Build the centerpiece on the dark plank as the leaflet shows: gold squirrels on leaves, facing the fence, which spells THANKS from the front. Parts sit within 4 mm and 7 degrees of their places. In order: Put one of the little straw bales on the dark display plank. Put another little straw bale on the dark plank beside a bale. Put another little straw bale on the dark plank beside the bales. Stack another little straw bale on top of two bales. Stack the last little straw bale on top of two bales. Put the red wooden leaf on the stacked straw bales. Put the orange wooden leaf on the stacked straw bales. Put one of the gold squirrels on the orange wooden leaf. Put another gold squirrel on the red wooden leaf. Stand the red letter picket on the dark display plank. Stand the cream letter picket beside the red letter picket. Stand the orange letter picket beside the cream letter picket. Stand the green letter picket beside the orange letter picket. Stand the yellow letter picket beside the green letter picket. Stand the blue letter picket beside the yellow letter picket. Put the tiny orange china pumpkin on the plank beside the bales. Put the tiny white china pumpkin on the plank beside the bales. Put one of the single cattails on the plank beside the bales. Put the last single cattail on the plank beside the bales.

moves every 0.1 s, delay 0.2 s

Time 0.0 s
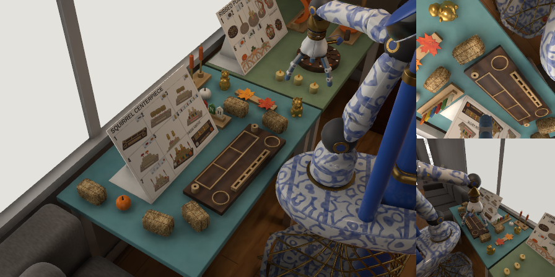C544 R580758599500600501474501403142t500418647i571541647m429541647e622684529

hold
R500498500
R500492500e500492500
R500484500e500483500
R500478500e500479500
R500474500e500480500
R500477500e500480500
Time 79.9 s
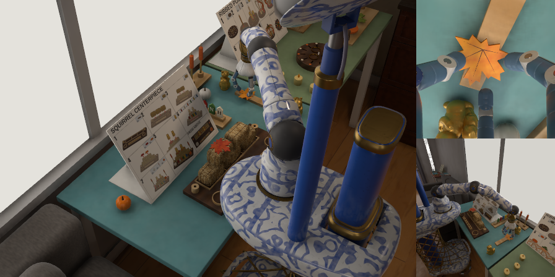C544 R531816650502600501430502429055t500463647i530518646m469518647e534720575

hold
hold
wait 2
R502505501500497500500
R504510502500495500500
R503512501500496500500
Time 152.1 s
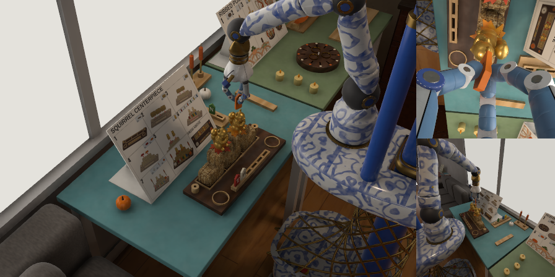C544 R518761561501600497439503579003t500488646i507506644m495506645e584656543

R510540470499488499500
R509545476499491500500e477510485
R507548481499494500500
R505548487499496500500
R503545493499498501500
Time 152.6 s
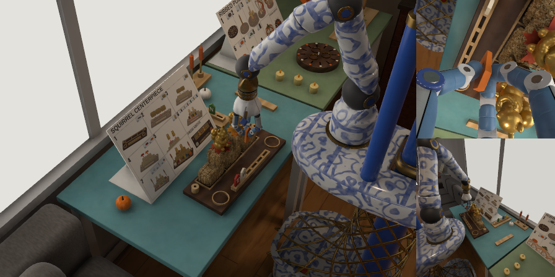C544 R524782543503600497422504562003t500488646i507506644m495506645e574661536

R502540496
R501531498
R499523500m511490491
R500512501
R500503501
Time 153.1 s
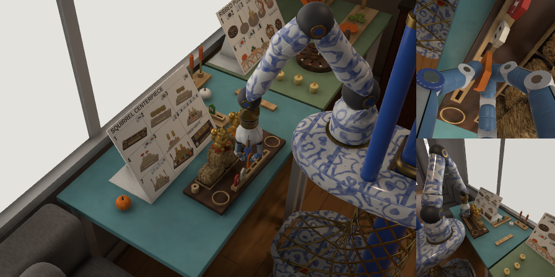C544 R525804540503600497420504560003t500488646i507506644m495506645e559670534

hold
hold
hold
hold
R499503500499499499500
R499506500499499498500
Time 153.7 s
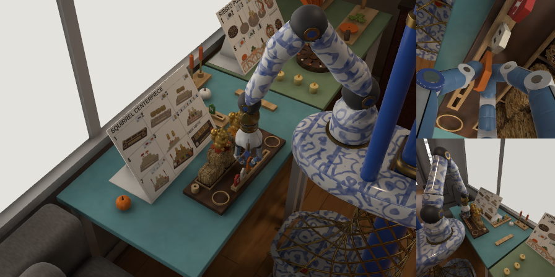C544 R525806540503600497420504560003t500488646i507506644m495506645e558670535

R499507501
R500506501
R501506500
R500505500
R500503500
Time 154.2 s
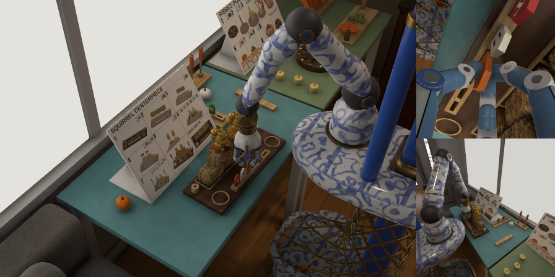C544 R525809540505600496420506559003t500488646i507506644m495506644e555673536

hold
hold
R500503500
R501506501499500500500
R501505501
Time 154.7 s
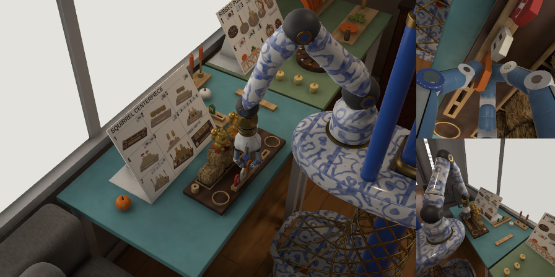C544 R525811540504600496420506559003t500488646i507506644m495506644e553674536

R500502500t500510495i491494494m508492494
Rt500503498i497498498m503497498
Rt500499500i501500500m499500500
Rt500499500i501501500m499501500
Rt500499500i502501500m498501500
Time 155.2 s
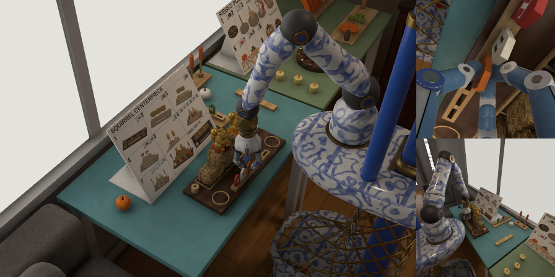C544 R525812540505600495420507559006t500486647i507506644m494507645e552675537

Rt500498500i502501500m498501500
Rt500496499i505502500m495502500
Rt500496499i506502501m493502501
Rt500497500i506501502
Rm495501502
Rm497500501
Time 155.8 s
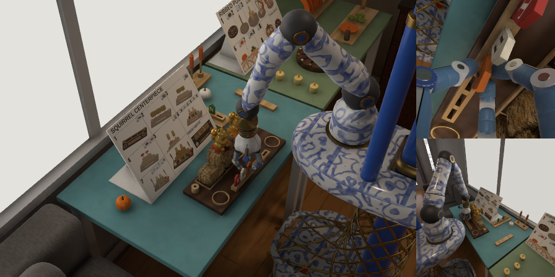C544 R525813540504600495420507559017t500482646i513509645m487509645e552675537

hold
hold
R500492500
R500484500
R501480500
R500478501
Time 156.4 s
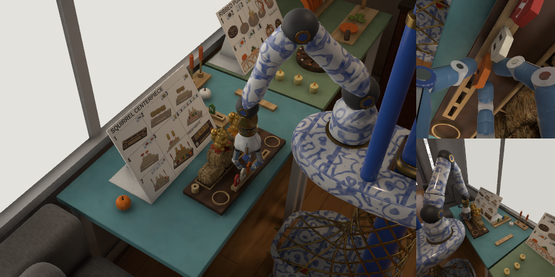C544 R525809540504600495420507559020t500481647i515509646m484509646e555673536

R499470503500503500500
R498461506500507500500
R497455511500511501500
R494452516499516501500i501501500
R492453522498519501500
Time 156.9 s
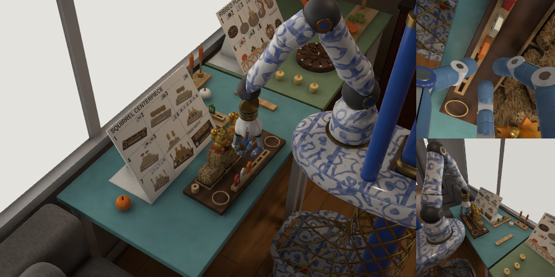C544 R524790543502600494426506567020t500481647i515509646m484509646e570662537

R491455526498520501500
R490459532498520501500
R488464537497520501500
R487475544497521500500
R486487549497521500500
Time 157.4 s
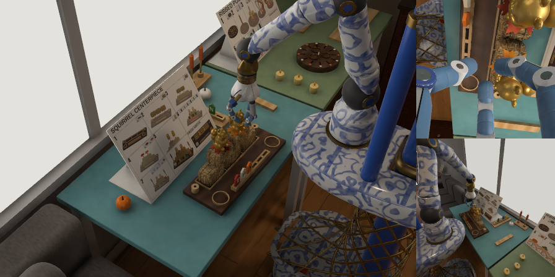C544 R519767558496599489455508589021t500481647i516510646m484509646e584656544

R486499551497521499500e473509506
R487508551498520499500e466513508
R487514550497519500500e465516514
R489517550496519501500
R489519550495518501500
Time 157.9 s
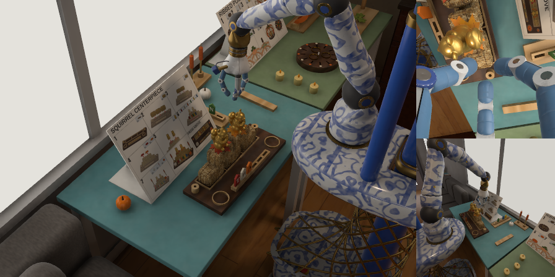C544 R512766586492599485493515599021t500481647i516510646m484509646e569662550

R489521549494517501500
R488524548495518501500
R488527545496519500500
R487531539498520498500
R486535534500520496500
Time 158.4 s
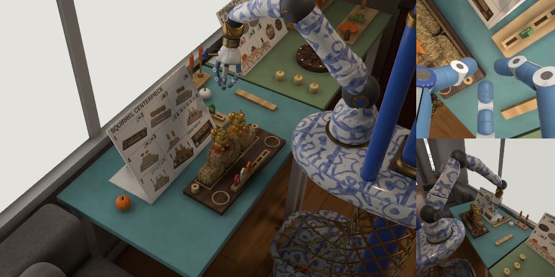C544 R505779612486597479527524593021t500481647i516510646m484509646e552677567

R487536525502517495500
R489535515503513496500
R491530503503508498500
R490524494
R490516489501501500500
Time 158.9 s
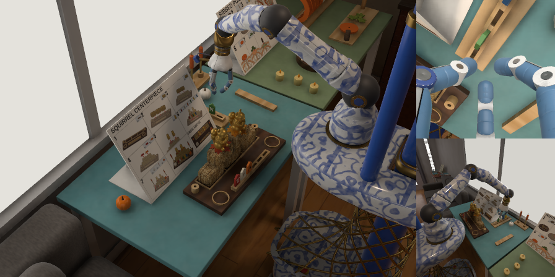C544 R499797624489598484553520583021t500481647i516510646m484509646e541694574

R492509488
R495504492
hold
hold
hold
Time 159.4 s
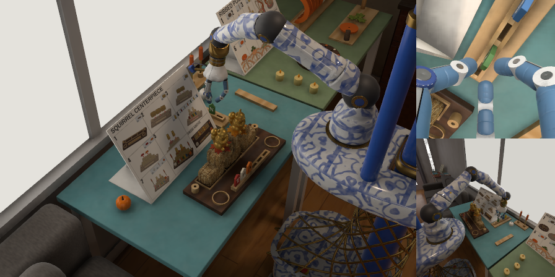C544 R495802619489598485554519582021t500481647i516510646m484509646e539696572

R501506500e497505499
R502514500500501500500
R501518500
R501519500500501500500
R501517500
R500513500
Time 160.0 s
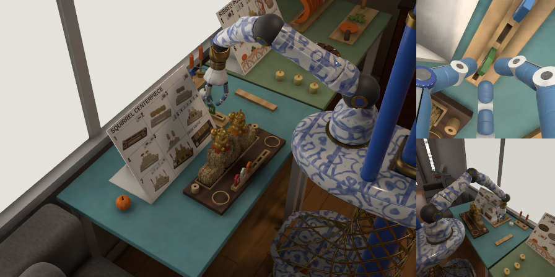C544 R496809619489598485555519582021t500481647i516510646m484509646e537700573

R500506500500500501500
hold
hold
Rt500503500i498499500m502499500
R500500500t500505500i496498500m504498500
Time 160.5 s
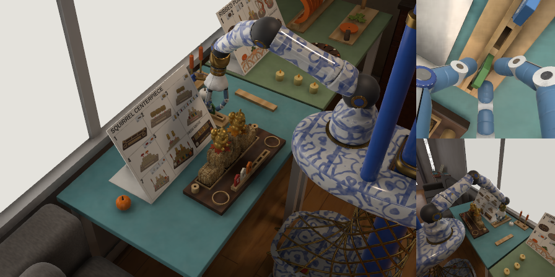C544 R496813619488598485554519582021t500481647i516510646m484509646e537702574

Rt500505500
Rt500505500i496497500m504498500
Rt500505500i496497500m504497500
Rt500500499i496497500m502498500
Ri495497500m499500500
